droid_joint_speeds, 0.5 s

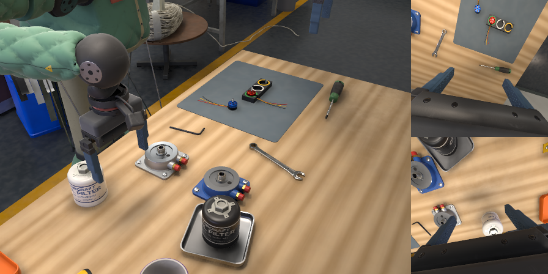R joints -28 100 29 101 98 -88 -155, 653 -679 146, 1 0 -100, -16 -99 0, 110. L joints 104 6 -89 65 101 -98 60, 886 -151 289, 0 0 -100, 0 100 0, 110. Torso joints 539. Camera 1060 -1095 624, -37 70 -61, 89 46 -1

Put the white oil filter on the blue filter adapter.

[0.10, -0.60, 0.32, 0.30, -0.37, -0.55, -0.01, 0.00, 0.00, 0.00, 0.00, 0.00, 0.00, 0.00, -0.01, 0.00, 0.001]
